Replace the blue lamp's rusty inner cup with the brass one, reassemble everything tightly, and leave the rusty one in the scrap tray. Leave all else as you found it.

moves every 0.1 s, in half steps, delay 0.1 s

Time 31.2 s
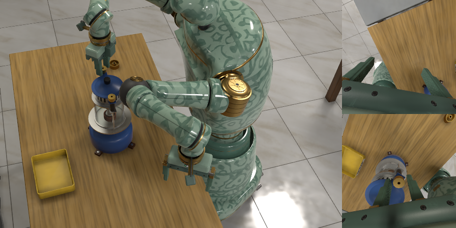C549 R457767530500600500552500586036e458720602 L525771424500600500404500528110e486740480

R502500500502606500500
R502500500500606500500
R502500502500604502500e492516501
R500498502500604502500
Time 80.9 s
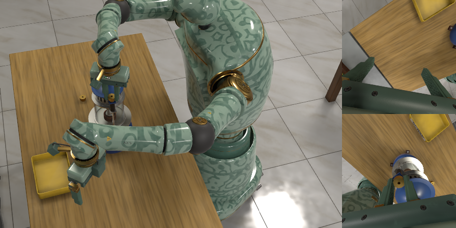C549 R467767498500600500400500506023e466732567 L458768418500600501542499591110e529726430

R502498500500394500500
R502498500500394500500
R502498502500396500500
R502498502500394500500
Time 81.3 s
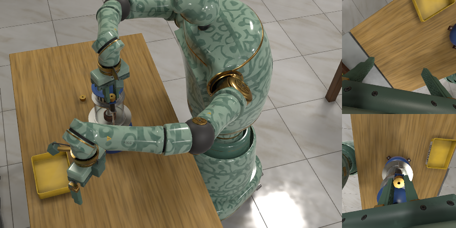C549 R467767498500600500427500432023e467730568 L458768418500600500542500591110e529726430

R502498502500394500500
R502498502500396500500
R502498502500394500500
R502498502500394500500
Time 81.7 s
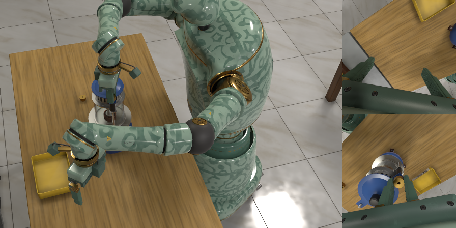C549 R467767498500600500500500400022e467727569 L458768418500600501542499591110e529726430

R502498502500396500500
R502498502500396500500e502494498
R502498502500396500500
R502498502500394500500
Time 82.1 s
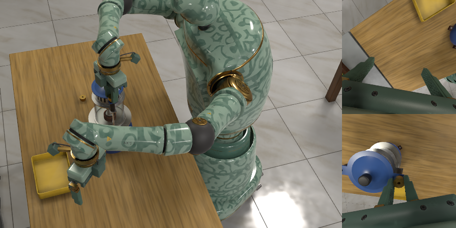C549 R467767498500600500572500431022e468725570 L458768418500600501542499591110e529726430

R502498502500394500500
R502498502500394498500
R502498502500394500500
R502498502500394500500
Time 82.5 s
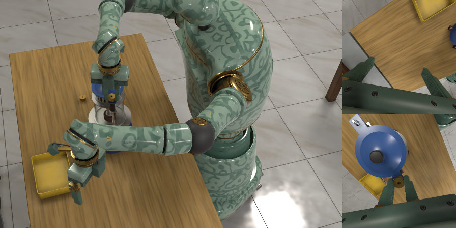C549 R467767498500600500600500505022e469723570 L458768418500600501542499591110e529726430

R502498502500394500500
R502498502500396500500
R502498502500394498500
R502498502500394498500e501500496
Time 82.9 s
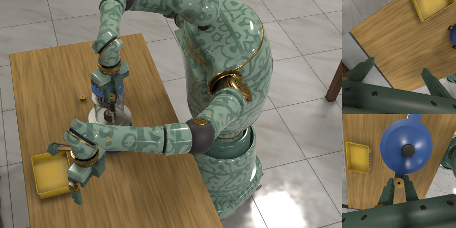C549 R467767498500600500565500576022e470721570 L458768418500600501542499591110e529726430

R502498502500394500500
R502498502500394500500
R502496502500396500500
R502498502500394500500
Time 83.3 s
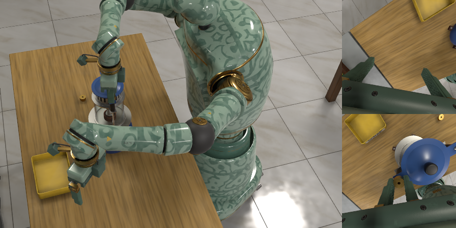C549 R467767498500600500489500599022e470720570 L458768418500600501542499591110e529726430

R502498502500402500514
R502498502500442500500
R502498500500480500500
R500498500
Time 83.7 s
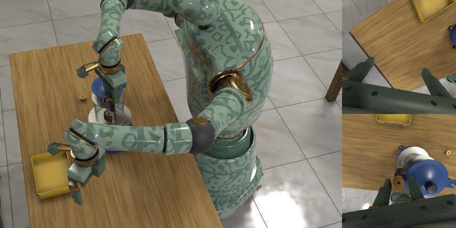C549 R467767498500600500437500578036e471719570 L458768418500600500542500591110e529726430

hold
hold
hold
R502498500500546500500
R502498500500590500500
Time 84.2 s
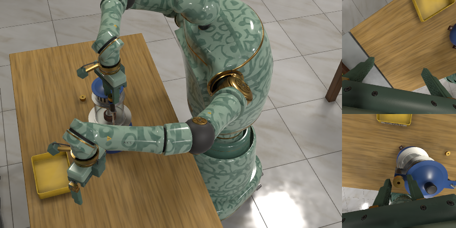C549 R467767498500600500441500581036e471719570 L458768418500600501542499591110e529726430

R502500500500604500500
R502500502500606500500e492512499
R502498502500606500500
R500498500500604500500
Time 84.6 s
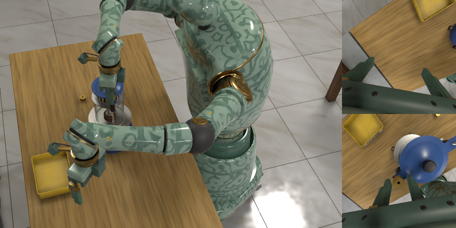C549 R467767498500600500517500599036e470721570 L458768418500600500542500591110e529726430

R502498500500606500500
R502500500500606500500
R500500500502606500500
R500500500502606500500
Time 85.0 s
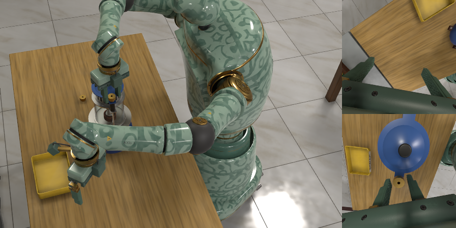C549 R467767498501600500583499555036e470722570 L458768418500600500542500591110e529726430

R502498500500606502500
R502498502500606502500
R502498502500604500500e494510499
R502500500500606500500
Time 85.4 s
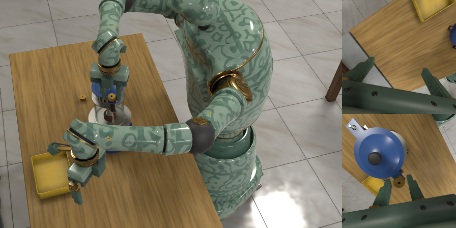C549 R467767498500600500597500477036e469723570 L458768418500600500542500591110e529726430

R502500500500606500500
R502498502502606500500
R502498502502606502500
R502500500500604502500e494512499
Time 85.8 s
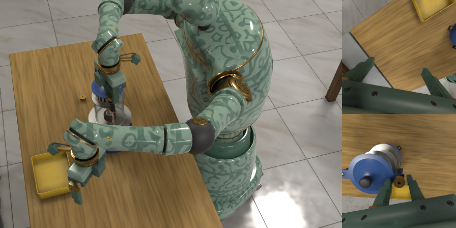C549 R467767498500600500550500414036e468725569 L458768418500600500542500591110e529726430

R500500500500606500500
R500500500500606500500
R502498500500606500500
R502498502500604500500
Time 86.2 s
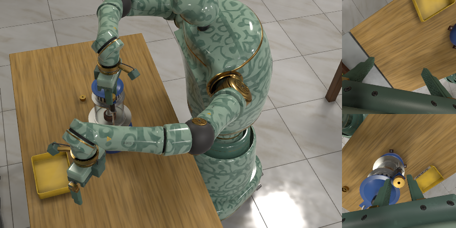C549 R467767498500600500471500404036e468727569 L458768418500600500542499591110e529726430

R502500502502604500500e497516495
R502500500502606500500
R502498500500606500500
R502500500500606500500
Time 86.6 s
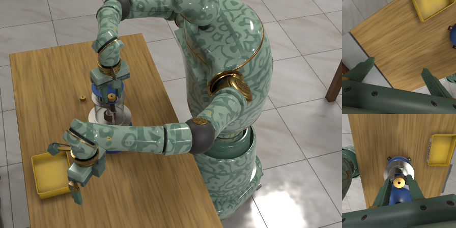C549 R467767498500600500411500455036e467730568 L458768418500600501542499591110e529726430

R500500500500606500500
R502498500502598500500
R504498503502560500500
R502500500
